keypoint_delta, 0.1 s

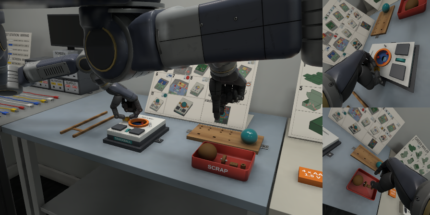R 152 228 645, 0 100 0, 48 0 88, 12, tips 15 28 124, 15 66 126, 6 44 74, -10 40 66, -21 39 59. L -117 332 855, -1 100 1, -96 0 -27, 5, tips 18 -32 106, 18 -61 108, 7 -43 68, -10 -40 61, -22 -40 55. Base. Camera 382, 0 32 95, 100 0 0

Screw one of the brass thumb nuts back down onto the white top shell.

R500500500503500504498500497t500500500i500500500m500500500r500500500l500500500 L501503501504499508496499490t499495498i501508497m500500497r500499498l501499498 B500500500
